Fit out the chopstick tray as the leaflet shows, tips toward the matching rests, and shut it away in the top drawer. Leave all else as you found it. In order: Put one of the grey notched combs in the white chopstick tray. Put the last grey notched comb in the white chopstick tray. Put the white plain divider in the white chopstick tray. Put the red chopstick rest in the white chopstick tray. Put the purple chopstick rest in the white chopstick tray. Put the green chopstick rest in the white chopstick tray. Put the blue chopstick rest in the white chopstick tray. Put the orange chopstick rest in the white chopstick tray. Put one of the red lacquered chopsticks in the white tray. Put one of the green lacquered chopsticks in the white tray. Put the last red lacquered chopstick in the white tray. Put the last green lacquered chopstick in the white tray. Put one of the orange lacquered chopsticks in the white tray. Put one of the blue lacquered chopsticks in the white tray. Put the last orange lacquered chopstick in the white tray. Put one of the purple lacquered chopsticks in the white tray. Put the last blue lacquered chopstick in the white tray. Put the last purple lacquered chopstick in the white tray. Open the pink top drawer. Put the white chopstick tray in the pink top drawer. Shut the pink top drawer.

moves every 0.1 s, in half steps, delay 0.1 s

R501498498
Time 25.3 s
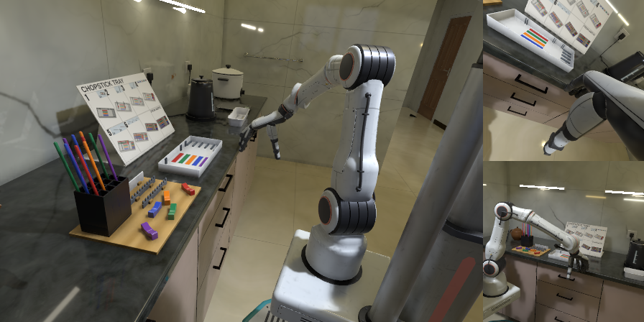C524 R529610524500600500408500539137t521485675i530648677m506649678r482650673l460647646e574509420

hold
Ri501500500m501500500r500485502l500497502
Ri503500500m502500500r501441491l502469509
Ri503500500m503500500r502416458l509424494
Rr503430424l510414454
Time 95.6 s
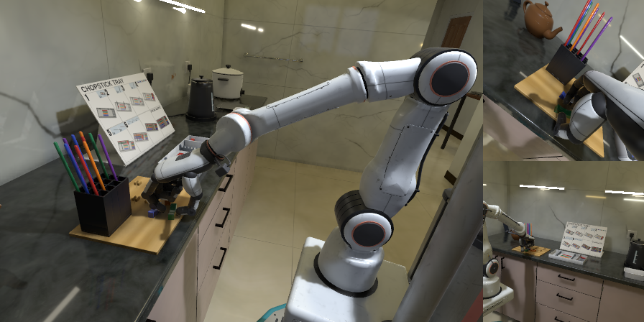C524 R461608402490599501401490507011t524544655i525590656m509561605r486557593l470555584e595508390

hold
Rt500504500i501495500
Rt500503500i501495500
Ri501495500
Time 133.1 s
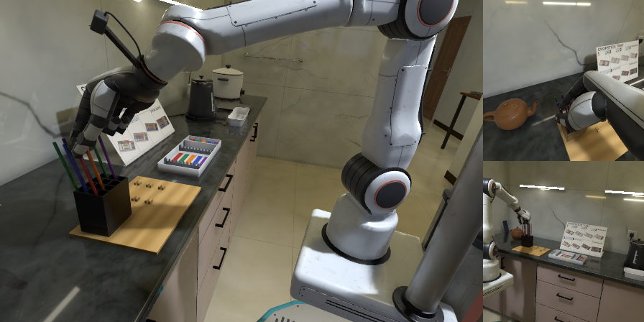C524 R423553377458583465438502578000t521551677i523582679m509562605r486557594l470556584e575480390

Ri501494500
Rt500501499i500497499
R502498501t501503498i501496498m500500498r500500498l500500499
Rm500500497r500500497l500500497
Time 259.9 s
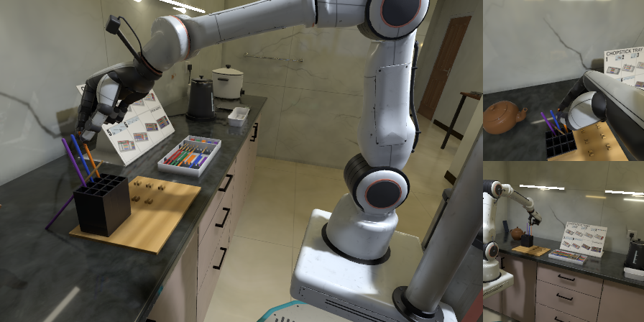C524 R415554397466583456425505566000t521553677i523577678m509562605r486557593l469556584e566481394

Rr500500497l500500498
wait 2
Rt500501500i500499500
Rt500500501i500499500r500500501l500500501
Rt500499500i500501500
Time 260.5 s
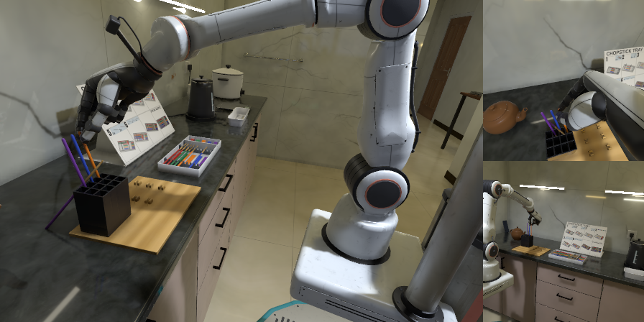C524 R415554397466583456425505566000t521553676i523578679m509562601r486557589l470556580e566481394

Rt500498500i500502500
Rt500498499
Ri500502500
Ri499503500m500500502r500500502l501500501
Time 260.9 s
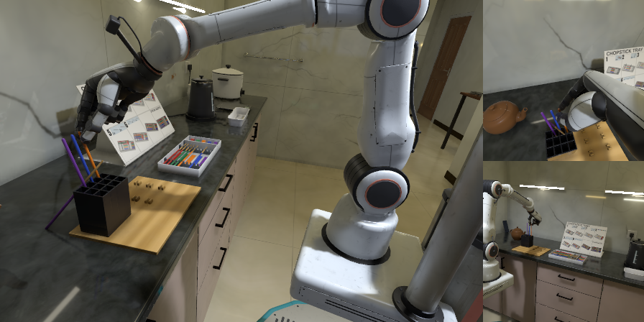C524 R415554397466583456425505566000t521551676i523580679m509562601r486557590l469556581e566481394

Rm500500503r500500503l501500502
R500498500m500500503
R501498498i500501500m500500503l500499502
R501498498t501503501i501494500r500500501
hold
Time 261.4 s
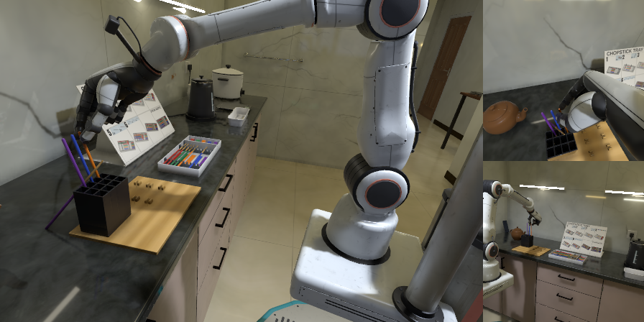C524 R415554397466583456425505566000t521551676i522582678m509562604r486557593l470556583e565481394

Rt500504501i501493500
Rt500501499i500498499
Rt500503498i500496498m500500498r500500499l501501499
Rm500500497r500500497l501501498
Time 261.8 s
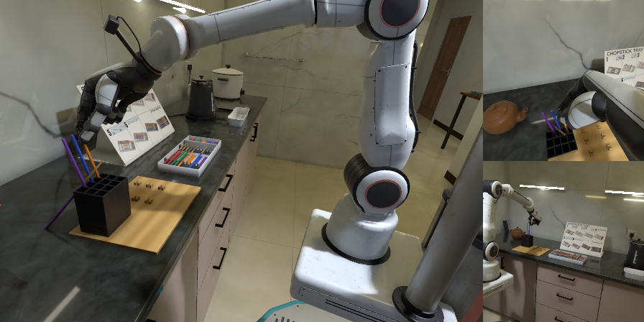C524 R415554397466583456425505566000t521553677i523577679m509562605r486557593l470555584e565481394

Rm500500496r500500496l500501497
Rt500503500m500500497
hold
hold
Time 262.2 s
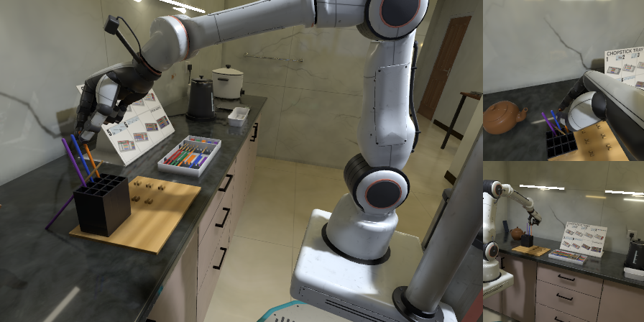C524 R415554397466583456425505566000t521553676i523577678m509562601r486557590l470556581e565481394

hold
Rt501507498i501494498m500500498r499501498l501500498
Rt501509498i501492498m500500496r500500496l501501497
Rt501508497m500500496r500500496l501501497
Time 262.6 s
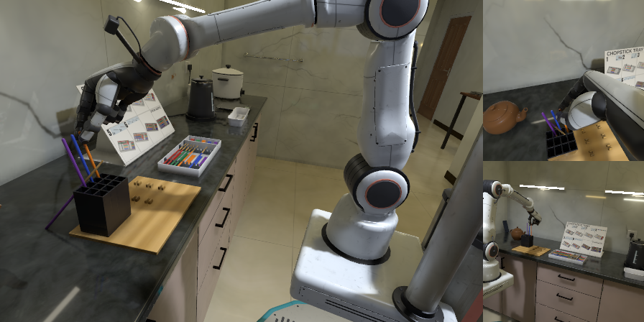C524 R415554397466583456425505566000t521553677i523577678m509562600r486557589l470556581e565481394

R502496501m500500496r500501496l501501497
R500488500m500500496r500501496l500501497
R499476497m500500496r500501496l500501497
R498466496t501508498m500500496r499501496l500501497
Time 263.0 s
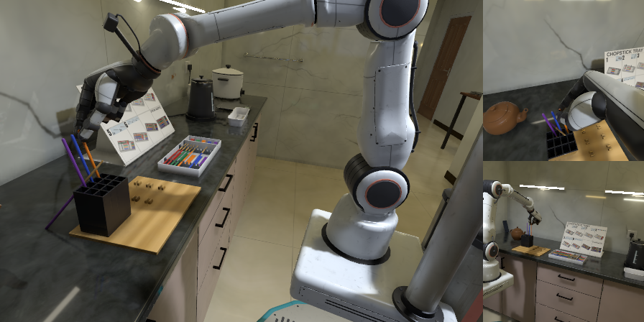C524 R415553397466583456425505566000t521553676i523576679m509562594r486558583l470558576e565481394

R497462498m500501496l500501497
R498474499
R501490498m500501498r500502499
R503498499498500499500
